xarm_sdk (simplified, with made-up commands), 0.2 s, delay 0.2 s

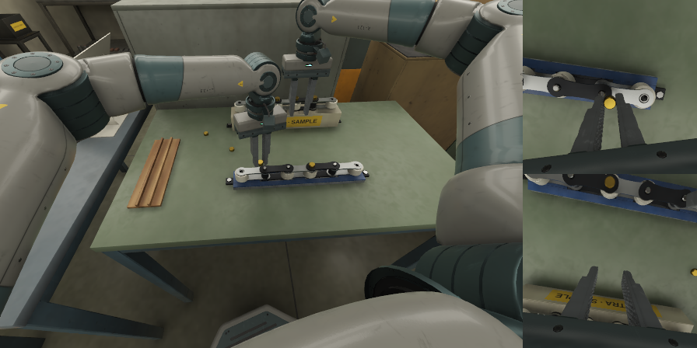R 643 -361 167, 0 0 -100, 26 97 0, 38. L 541 -185 91, 0 1 -100, 0 100 1, 19. Camera 129 -32 534, 61 -23 -75, -36 -93 0
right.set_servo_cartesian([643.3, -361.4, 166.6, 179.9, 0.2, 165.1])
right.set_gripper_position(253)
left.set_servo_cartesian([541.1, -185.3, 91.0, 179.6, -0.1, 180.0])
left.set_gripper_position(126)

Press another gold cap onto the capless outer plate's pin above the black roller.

right.set_servo_cartesian([643.5, -360.8, 166.6, 179.9, 0.2, 165.1])
left.set_servo_cartesian([532.3, -197.4, 84.0, 179.9, -0.2, 179.9])
left.set_gripper_position(56)
